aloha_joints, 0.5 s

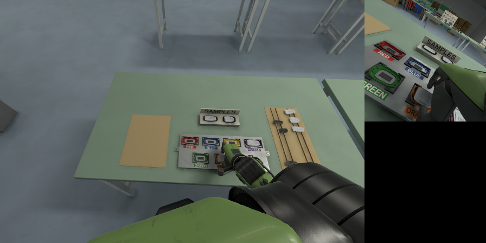R joints -38 28 128 -56 46, 295 -266 15, 4 8 -100, 94 -34 1, 26, tips 16 19 107, 17 75 107, 6 44 69, -10 41 61. Torso joints 743. Base. Camera 117 -21 701, 52 -16 -84, -29 -96 0
[-0.655, 0.497, 2.239, -0.972, 0.801, 0.27, 0.016, 0.019, 0.107, 0.017, 0.075, 0.107, 0.006, 0.044, 0.069, -0.010, 0.041, 0.061, 0.743, 0.000, 0.000, 0.000]

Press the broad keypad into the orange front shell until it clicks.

[-0.659, 0.513, 2.259, -0.989, 0.817, 0.28, 0.016, 0.018, 0.107, 0.016, 0.075, 0.107, 0.006, 0.044, 0.073, -0.010, 0.040, 0.066, 0.743, 0.000, 0.000, 0.000]
